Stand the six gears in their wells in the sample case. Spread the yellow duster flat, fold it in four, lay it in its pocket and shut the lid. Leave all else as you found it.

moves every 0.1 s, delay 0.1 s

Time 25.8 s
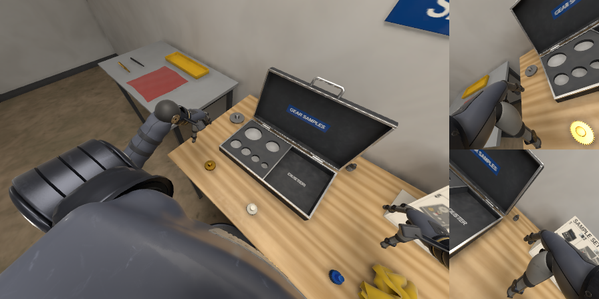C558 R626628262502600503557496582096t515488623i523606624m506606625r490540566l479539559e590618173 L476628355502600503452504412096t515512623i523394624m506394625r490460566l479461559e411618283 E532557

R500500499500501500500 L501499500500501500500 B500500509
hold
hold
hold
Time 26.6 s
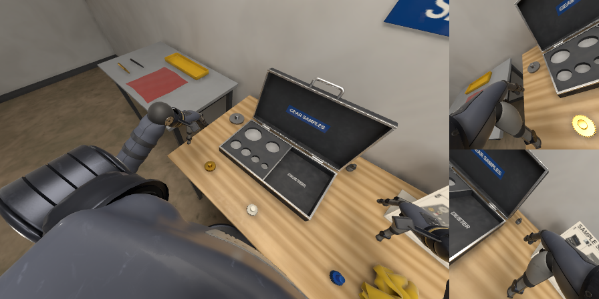C557 R623628271502600503551496586096t515488623i523606624m506606625r490540566l479539559e594618179 L467628352502600504458504409096t515512623i523394624m506394625r490460566l479461559e408618276 E528557

E381493
E378493
E392494
E422496
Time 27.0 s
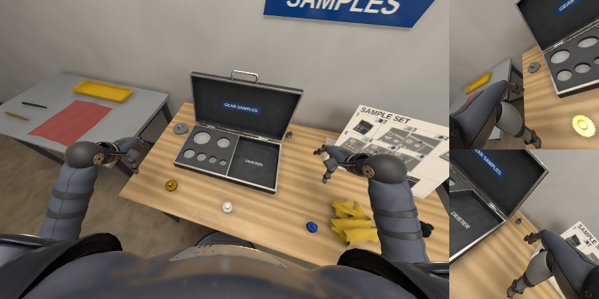C555 R583629328500600504498496600096t515488623i523606624m506606625r490540566l479539559e607619235 L408629315500600504512504401096t515512623i523394624m506394625r490460566l479461559e398618219 E496555

hold
hold
hold
L500500499
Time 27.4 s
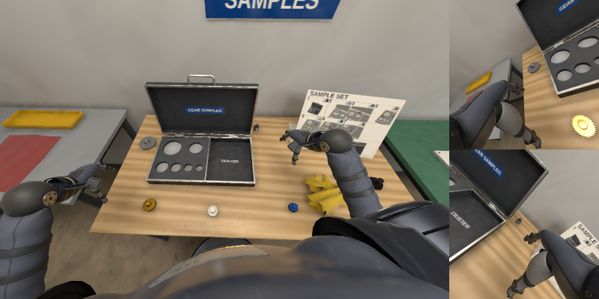C555 R568629339499600504483496598096t515488623i523606624m506606625r490540566l479539559e605619250 L396629300499600504527504404096t515512623i523394624m506394625r490460566l479461559e400618204 E488554

hold
hold
hold
R511502498500503500500t500507501i500489501m500492500 L503502499500504500500t500493501i500511501m500507500
R524503496500506500500t500512501i500485501m500488500 L506504498500508500500t500488501i500515501m500512500
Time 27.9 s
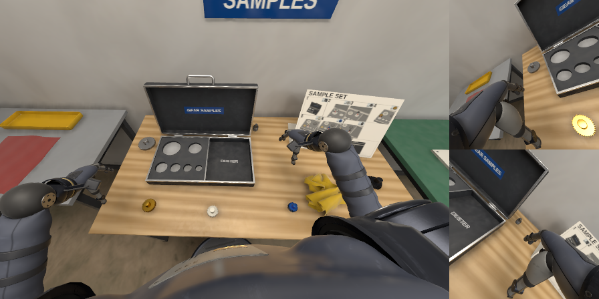C555 R568629339499600504483496599096t515488623i523605624m506606625r490540566l479539559e606618249 L396629299499600504526504404096t515512623i523395624m506394625r490460566l479461559e400618202 E487554

R537505494500509500500t500512501i500487500m500488500 L509506497500512500500t500488501i500513500m500512500
R546506492500511500500t500512500i501489500m500488500 L512508496500516500500t500488500i501511500m500512500
R550507491500512500500t500513500i501490500m500488500 L513509496500517500500t500487500i501511500m500512500
R551508491500513500500t500511500i500495500m500489500 L513509496500517500500t500488500i500505500m500512500
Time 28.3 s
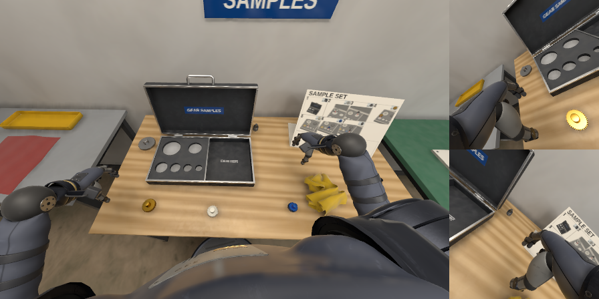C555 R583631337499600504495496600074t515502624i523588625m506592625r490540566l479539559e607617242 L400632298500600504509504401074t515498624i523412625m506408625r490460566l479461559e399616199 E487554

R552508492500514499500t500505500i500496500m500495500 L513509496500518500500t500495500i500504500m500505500
R552507492500513499500t500502500 L513509496500518500500t500501500i500501500m501500500
R551507492500513499500t501512499i499492500m500495499r500501498l500500499 L513509496500517499500t500493500i500506500m500503500r500499499
R551508491500513500500t500503500i500498500m500498500r500501500l500500501 L513509496500517499500t500498500i500501500m500502500
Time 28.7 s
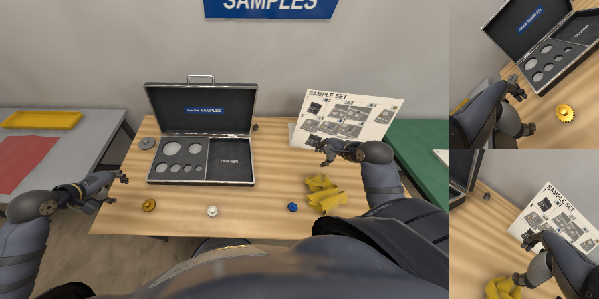C555 R608635333500600504518496598055t515512624i524581625m506582625r490540566l479539559e607616232 L407636296500600504479504402056t515489624i524419625m506417625r490460566l479461559e396612196 E487554

R552508491500513500500t500499500i500501500l500500501 L513509496500518500500t500491499i499505499m500505499
R552507492500513499500r500500501 L513509496500518500500t500502500i500498500m501500500
R551507492500513499500m500501500 L512509496500518500500m500499500r500500501
R551507492500513499500 L512509497500517500500
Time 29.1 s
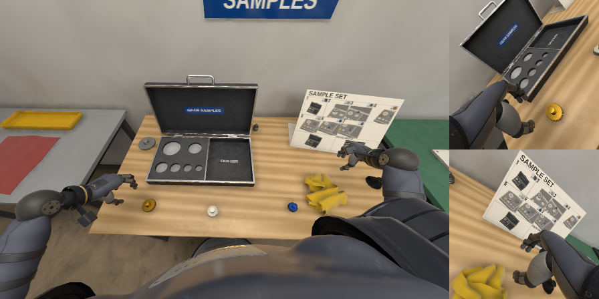C555 R631638329501600504537496593051t515514624i524580625m506580625r490540566l479539560e607615230 L412640295502600503454504412048t515484624i524422625m507421625r490459566l479461559e392609196 E487554

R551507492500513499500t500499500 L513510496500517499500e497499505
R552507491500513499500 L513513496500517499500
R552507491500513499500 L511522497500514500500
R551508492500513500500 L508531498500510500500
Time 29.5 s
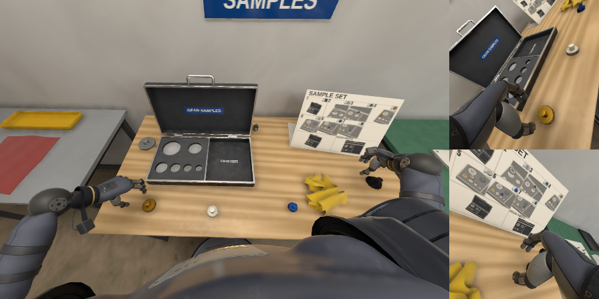C555 R651641326502600504552496585053t515513624i524580625m506581625r490540566l479539560e609614232 L417645293503600503434504425052t515487624i524420625m506419625r490460566l479461559e391609198 E487554

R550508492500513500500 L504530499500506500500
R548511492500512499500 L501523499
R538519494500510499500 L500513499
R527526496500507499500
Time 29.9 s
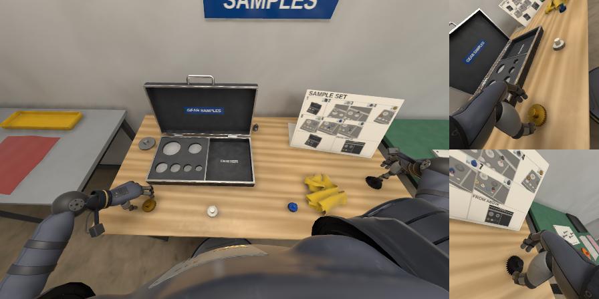C555 R674645322502600503568496574053t515513624i524580625m506581625r490540566l479539560e613612237 L419657293503600503427504432052t515487624i524420625m506419625r490460566l479461559e393611199 E487554

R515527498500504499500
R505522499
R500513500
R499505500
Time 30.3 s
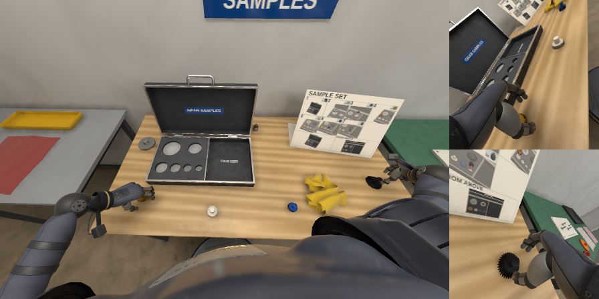C555 R681657321502600503573496569053t515513624i524580625m506581625r490540566l479539560e612613241 L419658292503600503427504432052t515487624i524420625m506419625r490460566l479461559e393611198 E487554

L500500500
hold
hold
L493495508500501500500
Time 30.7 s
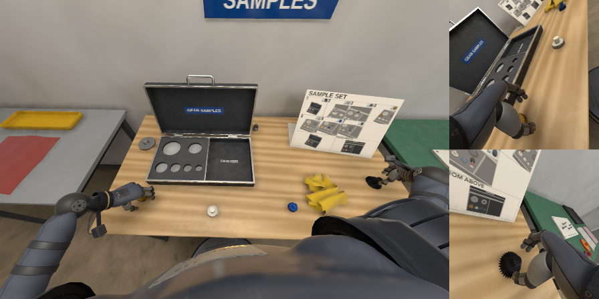C555 R681657321503600503573496569053t515513624i524580625m506581625r490540566l479539560e612613241 L419658292503600503427504432052t515487624i524420625m506419625r490460566l479461559e393611198 E487554

R500500500 L486491515500502500500
L485493517500505500500
L487497514500509500500
L491500509500511500500
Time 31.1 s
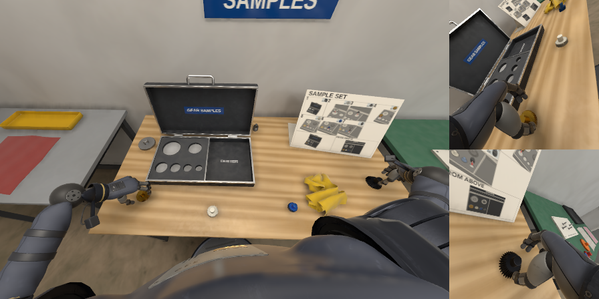C555 R681658321503600503573496569053t515513624i524580625m506581625r490540566l479539560e612613241 L414655299503600502422504438052t515487624i524420625m506419625r490460566l479461559e390610207 E487554

L494502506500511500500
L495503505500511500500
L495503505500511500500
L496504505500511500500
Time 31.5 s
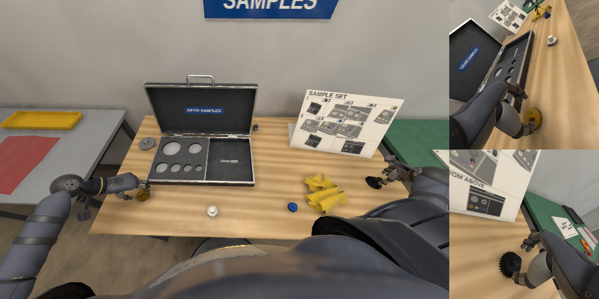C555 R681658321503600503573496569053t515513624i524580625m506581625r490540566l479539560e612613241 L412656301503600502413504450052t515487624i524420625m506419625r490460566l479461559e388610212 E487554

L496503506500510500500
L496502505500509500500
L497502503500507500500
L498501501500504500500
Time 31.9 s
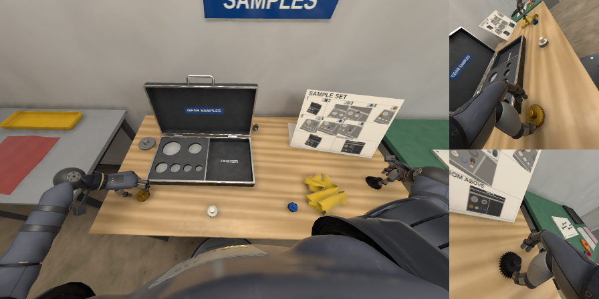C555 R681658321503600503573496569053t515513624i524580625m506581625r490540566l479539560e612613241 L410658303503600501407504464052t515487624i524420625m506419625r490460566l479461559e387610219 E487554

hold
L500500500
hold
hold
R501508501t500509500i500492500m500492500 L500509500t500491500i500508500m500508500
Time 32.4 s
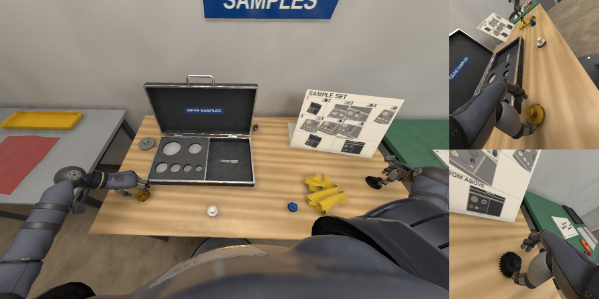C555 R681658321503600503573496569053t515513624i524580625m506581625r490540566l479539560e612613241 L409658303503600501406504465052t515487624i524420625m506419625r490460566l479461559e387610220 E487554

R501515503t500512500i500488500m500488500 L500517500t500488500i500512500m500512500
R501516502t500512500i500488500m500488500 L500518500t500488500i500512500m500512500
R500513501t500511500i500487500m500488500 L500514500t500489500i500512500m500512500
Rt500510500i500494500m500495500 L500508500t500490500i500506500m500510500
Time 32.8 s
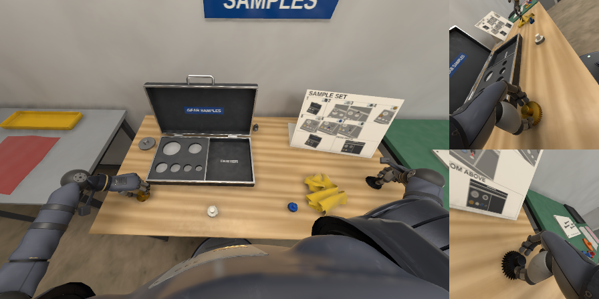C555 R682664322503600503573496569026t515526625i524566626m506567625r490540566l479539560e611614243 L409665303504600501406504465025t515473625i524434626m506433625r490460566l479461559e389612220 E487554

R500502499t500499500i500494500m500495500 Lt500496500i500506500m500505500
Rt500502499i500498499m500499499 Lt500496500i500504500
Rt501513496i499493498m500494498r500500498l500500498 Lt501489496i499506498m500506497r500500499
Rt502526491i498488496m500489495r500500497 Lt502477491i498511496m499512495r500500497l500500497
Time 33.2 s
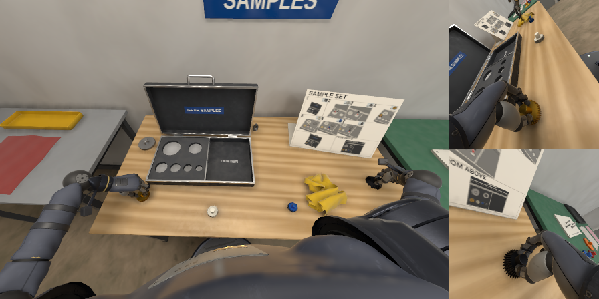C555 R682664322503600503573496569019t515528624i524561625m506562624r490540566l479539559e611614243 L409665304503600501406503465016t515469625i524439626m506438625r490460566l479461559e389612220 E487554

Rt503532487i497485494m499487494r500500497l501500497 Lt503471487i498513494m499515493
Rr500500497 Lr500500497
Rt504531487i497483494m499486494r500500497l501501498 Lt503471487i497514495m500515493r500500497l501499498
Rr500500497l501500498 Lt503471487r500500497l501499498
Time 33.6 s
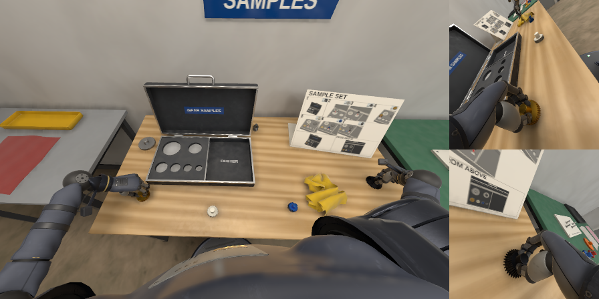C555 R682664322503600503573496569015t515531624i523561625m505560624r490540562l479540556e611614243 L409665304503600501406504465013t515467624i524440625m506439625r490460562l479460556e389612220 E487554

Rr500500497l500500498 Li497513495r500500497l500499498
Rt504528489i498484494m501488494l500500498 Lt503473489m499514494r500500497l500500498
Rt503525491i498486495m501490495r500501497l500500498 Lt502475490i498512495m499513494l500500498
R500496500t503522492i498488496m500491496l500501498 L501497500t502477491i498510496m500512495r500499497l500499498
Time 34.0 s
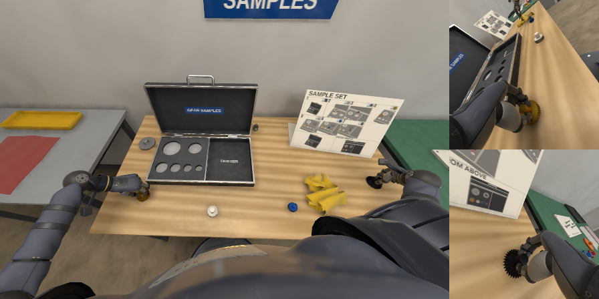C555 R682664322503600503573496569015t515530624i524561625m506560624r490540559l479540554e611614243 L409665304503600501406504465013t515467624i524441625m505439625r490460559l479459553e389612220 E487554

R500491501t502520493i497489496m499492496r500501498l500501498 L500492500t502478492m500511495l500499498
R500481501t502518494i497490496 L499482500t502479493i498509497m500511495
R499471500t502517495m500493497r500501499l500501499 L499473500t502480493r499499499
R495461501500499500500 L500463500500499500500t502481493
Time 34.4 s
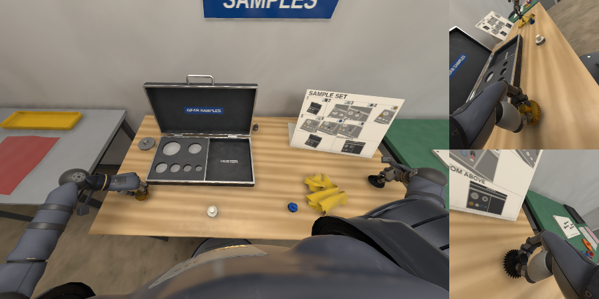C555 R681659322503600503573496569016t515530624i524561625m506560624r490541557l478541552e611613242 L409660303503600501406503465013t515468624i524440625m506439625r490459557l478459551e388611219 E487554

R488457502500498500500t502519494i499489496m500492497r499501499 L501458502500497499500t501481493i498509497m500510495r500499499
R474465505500495500500t502521493i499488496r499501499 L503463508500492499500r500498499e496496502
R461477508500492500500t502522492m500491496 L505472513500486500500t501480493m500511495
R452488509500490500500i497488496 L507484515500484500500t501479492i498510496m500512495
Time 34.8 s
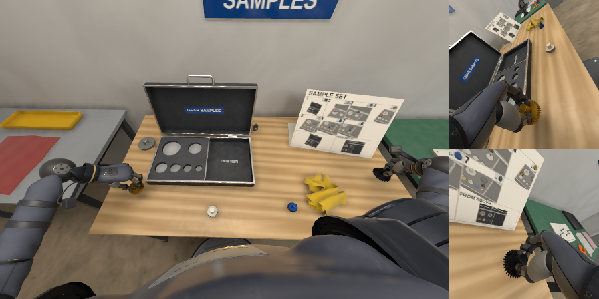C555 R671643324503600503567496574015t515530624i525561625m506560625r490542556l478542551e612612237 L411643307503600502411504454013t516467624i524440625m506439625r490457556l478458551e385607220 E487554

R448495510500489501500 L507494516500483500500
R447499510500489501500 L508499516500482500500
R447499511500488501500t502520493 L508499516501482500500m500512494
R447499510500488501500 L508499515501482500500
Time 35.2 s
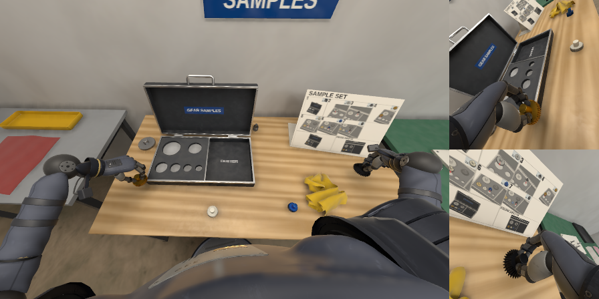C555 R648642328502600503554496584016t515530624i524561625m506560625r490543556l478542551e607616234 L414642314503600502427504432013t515467624i524440625m506439625r490457556l478458551e388610222 E487554

R447499510500489500500 L508499515501482500500
R447498511500489500500 L508498516501483500500t502478491i497510496
R447498511500489501500 L508499516500483500500
R448498511500489501500e496503502 L508499516500482500500t502477491m499513494
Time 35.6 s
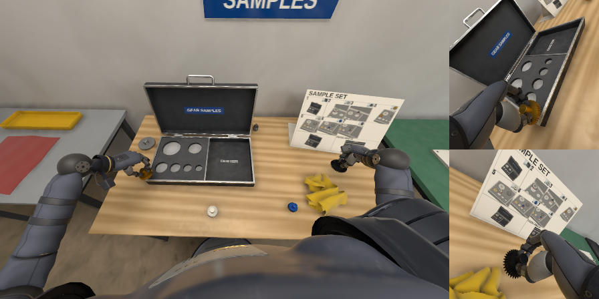C555 R627642333502600504541496591016t515530624i524561625m506560625r490543556l478542551e604618233 L417642320502600503444504417013t515468624i524440625m506439625r490457556l478458551e391613224 E487554

R448499510500489501500t502519494i498488496e496503504 L508499516500482500500t502475490i498512496
R447499510500489501500e495505507 L508499515500483500500t502474489m499514493
R447499510500489500500e494507511 L508499515500483500500
R448498510500488500500 L508498516501482501500t502475490
